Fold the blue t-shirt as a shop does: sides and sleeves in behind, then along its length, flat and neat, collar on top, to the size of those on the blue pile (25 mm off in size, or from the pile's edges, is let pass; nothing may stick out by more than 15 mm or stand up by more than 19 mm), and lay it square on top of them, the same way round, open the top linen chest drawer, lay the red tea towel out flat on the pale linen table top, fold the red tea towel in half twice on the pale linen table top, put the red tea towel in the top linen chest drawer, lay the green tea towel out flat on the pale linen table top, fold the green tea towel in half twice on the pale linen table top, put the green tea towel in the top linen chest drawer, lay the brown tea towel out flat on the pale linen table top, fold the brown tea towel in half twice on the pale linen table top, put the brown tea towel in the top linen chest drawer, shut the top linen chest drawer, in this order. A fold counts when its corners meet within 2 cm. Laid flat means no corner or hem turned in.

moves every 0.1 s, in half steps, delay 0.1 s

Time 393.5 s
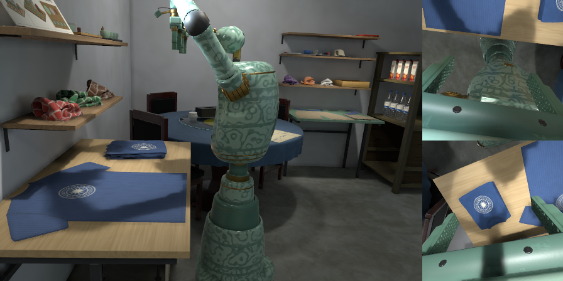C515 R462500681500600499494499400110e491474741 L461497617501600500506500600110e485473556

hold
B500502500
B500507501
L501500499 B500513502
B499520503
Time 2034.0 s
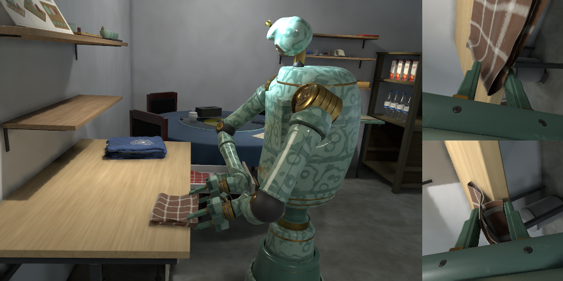C515 R485647559407537499537593501035e521584617 L488647507407537498537593501035e541595443

L504494498
R503496500500500500492 L503496500500500500493
R503498500 L504500501
R503502500500500500493 L504504501500500500492
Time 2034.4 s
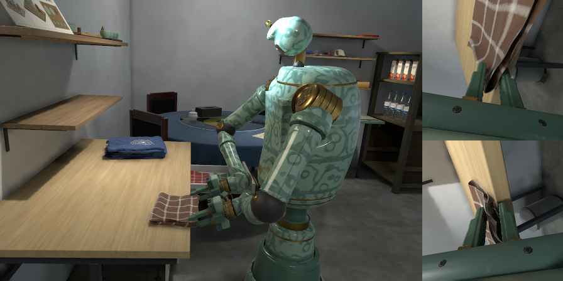C515 R486646559407538499538593501020e521584617 L488647506407538498538593501021e542595442

R504506498 L504504501
R506506500500500500495 L503504500500502500495
R504506501 L503506500
R503506500 L503506500500500500495
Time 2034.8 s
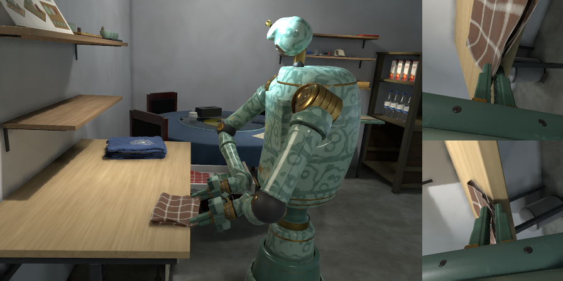C515 R487648559407537499537593501009e522585617 L489648506407537499537593500006e542595442

R503506500499500499495 L504506501
R504506501499500499495 L506508500
R504510501
R503508500500500497500
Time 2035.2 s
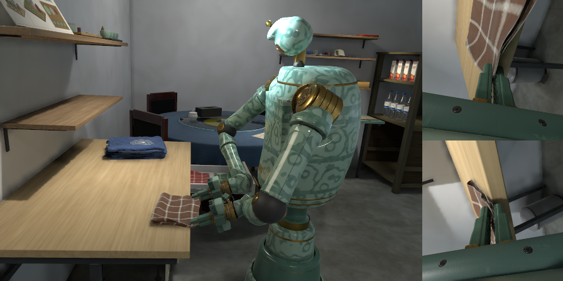C515 R487648559407536498536593501008e522585616 L489648507407536498536593501005e542596443

R504508501
hold
hold
R501504501500500494509
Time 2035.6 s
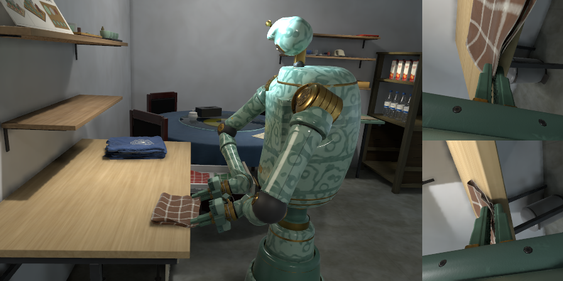C515 R487648559407536498536593501008e523585616 L489648507407536498536593501005e542596443

R500500500500500494510
R497494500500500497505
R496492502500500500504
R497492500
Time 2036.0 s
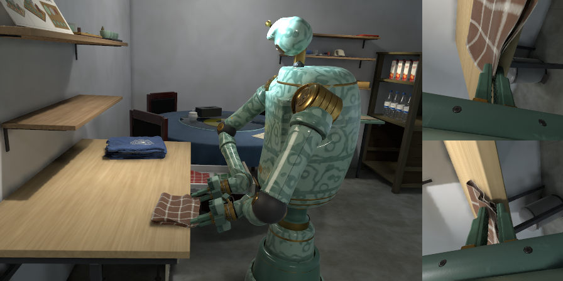C515 R487647559407537498537593501023e522585617 L489648507407536498536593501005e542596443

R497492500500500500503
R500492500
R506494500500500500505
R508496500
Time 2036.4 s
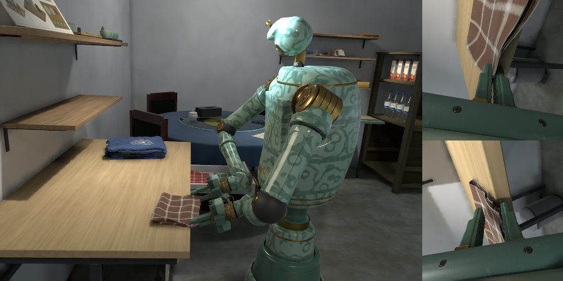C515 R487646559407538498538593501031e522584618 L489648507407536498536593501005e542596443

R508498500500500500503
R507496501
R507496501500500500506
R506502500
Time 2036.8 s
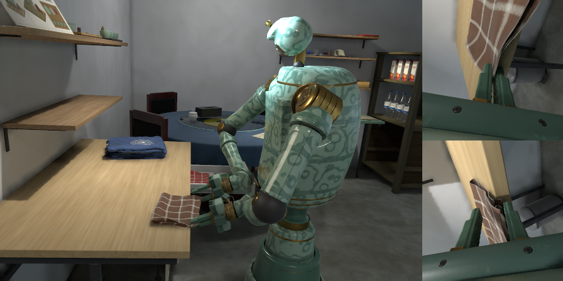C515 R488645559407538498538593501040e523585618 L489648507407536498536593501005e542596443

R503506500500500500505
R500508500e496500493
R500508500500500500506
R501506499
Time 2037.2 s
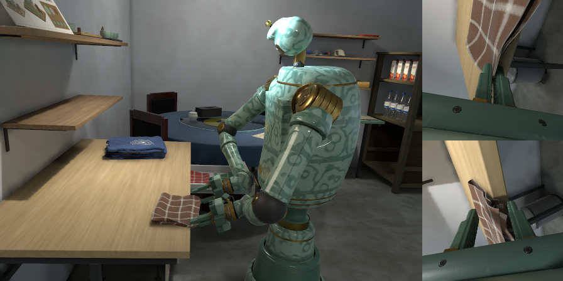C515 R489647559407537498537593501051e522585617 L489648507407536498536593501005e542596443

R501506499500500500503
R499508499
R497512500500500500504
R497512500
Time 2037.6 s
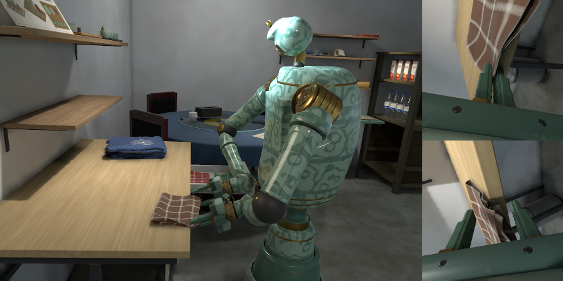C515 R488649559407537498537593501058e523586616 L489648507407536498536593501005e542596443

R496512502500500500505
R494512500
R496510499
R497506500
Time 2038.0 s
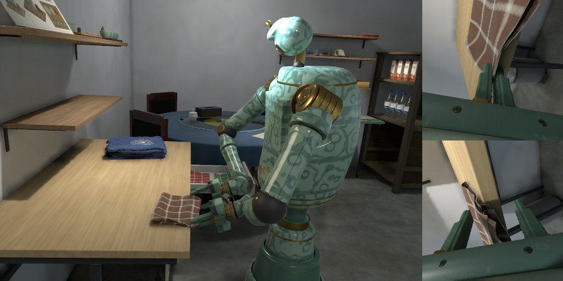C515 R487651559407537498537593501063e523586615 L489648507407536498536593501005e542596443

R500502500
hold
hold
R496498499
R492496500500500500503
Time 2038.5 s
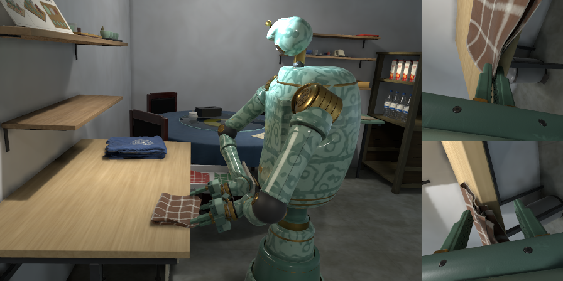C515 R487651559407537498537593501063e523586615 L489648507407536498536593501005e542596443

R489494500
R490494502
R489494500
R489494500500500500504
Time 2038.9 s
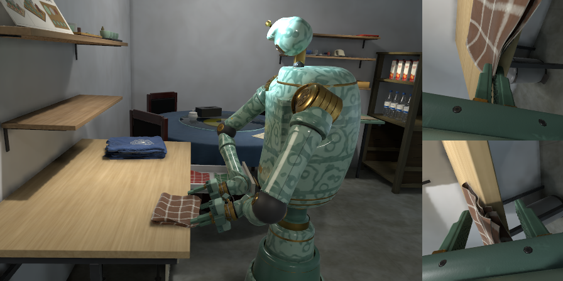C515 R485650559407537498537593501066e522585615 L489648507407536498536593501005e542596443

R489494500
R490494502
hold
hold
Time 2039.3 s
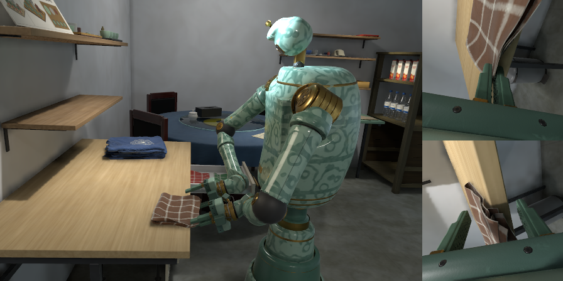C515 R483649559407537498537593501070e521584616 L489648507407536498536593501005e542596443

hold
R527500501500500500497e507506501
R552500500e520516505
R559498501500500500496e528524508
R552498500500500500496e527522506
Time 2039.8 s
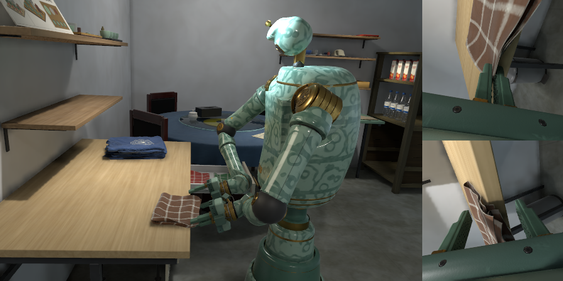C515 R490649559407538498538593501064e524587617 L489648507407536499536593501005e542596443

R538500500e521516504 L501506499
R525498499500500500494e513510504
R514490500500500492500e499496510
R506482500500500483495e486482517
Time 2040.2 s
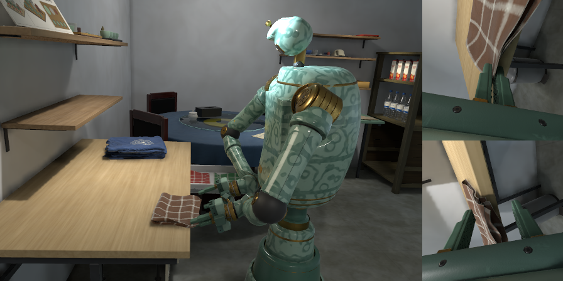C515 R497649560408539498539592501057e527588618 L490648507407536499536593501005e542596443

R500466500499500477500e479470522
R499454499501500476494e478466526
R500448500501500476500e481466526
R500448497501500476495e482468522
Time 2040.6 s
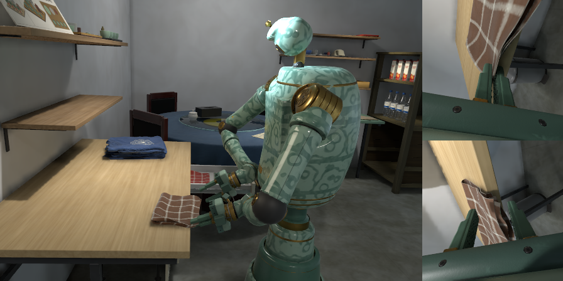C515 R498641560416554498554584501046e522581624 L490648507407536499536593501005e542596443

R500458497501500479500e483470517
R499472499501500479491
R496490499499500475500
R491500497501500470492
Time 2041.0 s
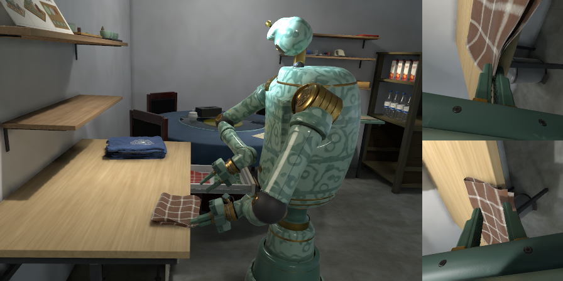C515 R497634559426567499567574501032e519575627 L490648507407536499536593501005e542596443

R484504496501500470500
R476504496501500470492
R470504497501500470500
R467504497501498470493e473454499
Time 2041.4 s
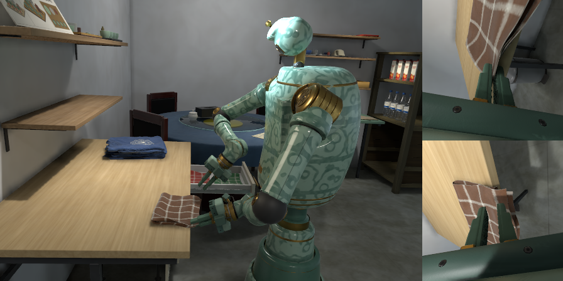C515 R493635559442582499582558501016e514568627 L490648507407536499536593501005e542596443

R467504497499498469500
R465502497499500469493
R467502497501500470500
R470502497501500470500
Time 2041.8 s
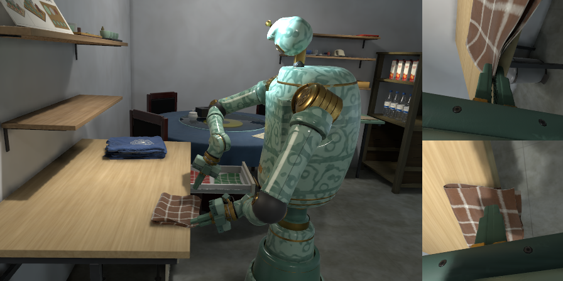C515 R486636558462593499593538501000e509560626 L489648507407536499536593501005e543596443

R472506498499500475500 L501502499
R470510499499500480500 L501500499500500494500
R472518498501500484500 L501498499
R472522498500500486500 L501496499500500494500
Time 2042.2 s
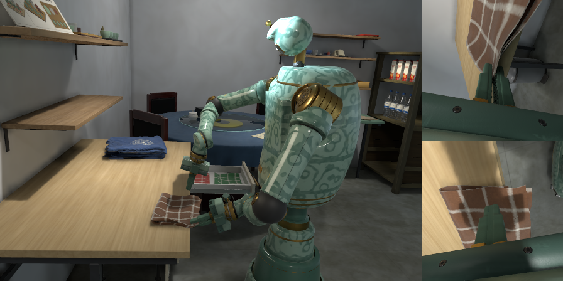C515 R480638558479598500598521501000e507558623 L489648507407537499537593500004e542595442

R479526499500500486500 L501496499
R487524499500500486500 L501494501500500497500
R494522500 L501494501500500497500
R500518500500500497500 L500492500
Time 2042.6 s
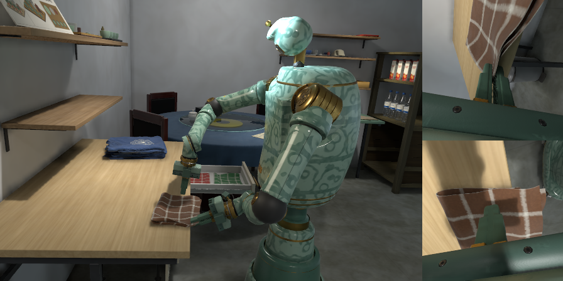C515 R476643557489599500599511501000e506560619 L490647507408540499540592500004e542595442

R501516501 L500492500500500497500
R501516501 L500492500
R500516500 L500492500500500497500e491496497
R500514500 L500492500
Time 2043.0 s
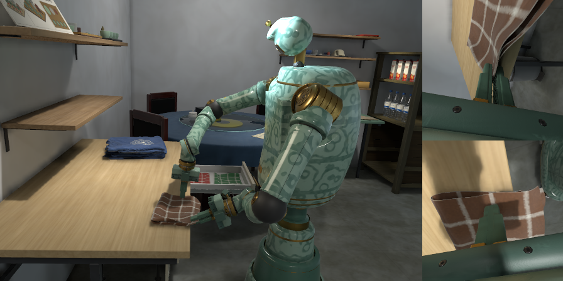C515 R476647558490599500599510501000e507562618 L490645507409541499541591500004e541594441

R500508500
hold
hold
hold
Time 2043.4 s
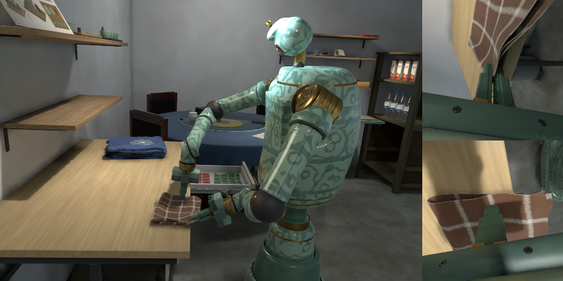C515 R476648558490599500599510501000e507563618 L490644507409542499542591500004e541594441

L496496499500500497500
R496502499 L493494499
R489502500 L487494499500500497500
R484502499 L484498499500500497500
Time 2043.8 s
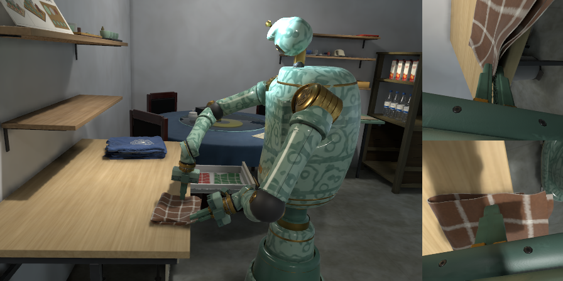C515 R476648557490599500599510501000e507563618 L489644506410543499543590500004e540593440

R483502500 L483498500
R483502500 L483500500
R482502502 L483500500501500499500
R482502502 L483500500
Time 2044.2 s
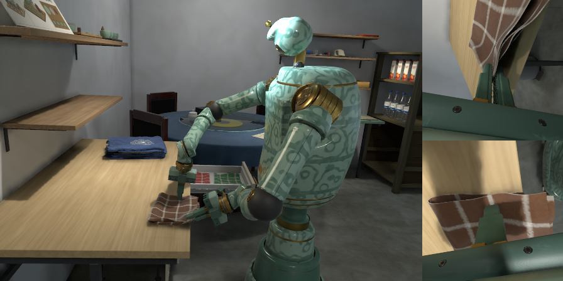C515 R472648557490599500599510501000e506563616 L485644506410544499544590500004e538592440

R483502500 L483500500500500497500
R482502499 L483498500
R482502499 L484498499
R483502500 L484500499
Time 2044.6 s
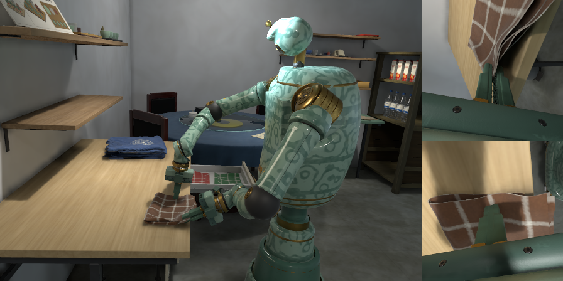C515 R468648557490600500599510501000e506563615 L481643506411545499545589501004e536591441

R483502500 L483500500500500497500
R482502502 L483498500e486490503
R480504501 L483498500e486490503
R483504500 L484500499
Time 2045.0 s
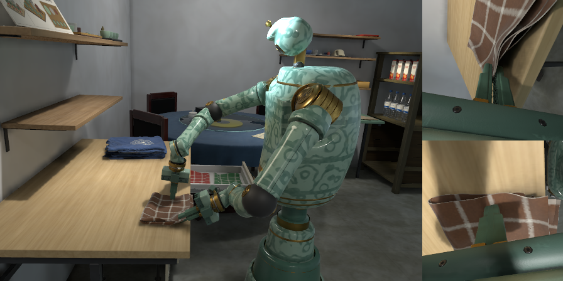C515 R465648557490599500599510501000e505563613 L478643506411546499546589501004e534589441

R490502499 L492500500
hold
hold
hold
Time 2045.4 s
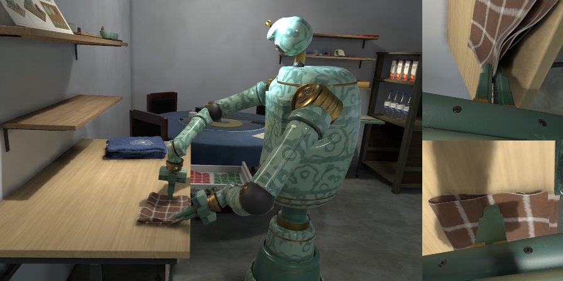C515 R463648557490600500599510501000e505563612 L476643506411547499547589501004e533589441

R501490501500500500500
R501478501500500497500
R501474501501500496500
R506478500501500496500
R518486498500500497500
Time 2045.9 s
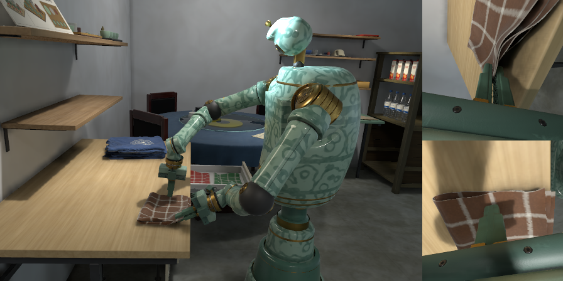C515 R463644557492600500600508502000e504560613 L476643506411547499547589501004e533589441

R533492501
R551496502
R561496500
R557496499
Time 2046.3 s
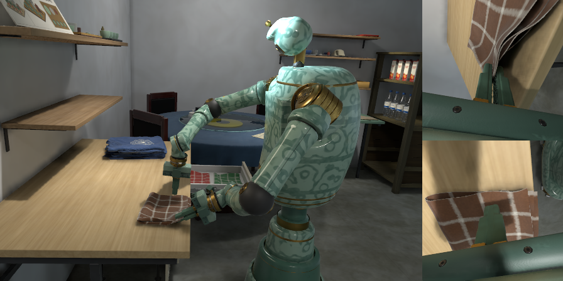C515 R472642557493600500600507502000e505560618 L476643506411547499547589501004e533589441

R545498499
R525504499e500496506
R511508500
R504512498
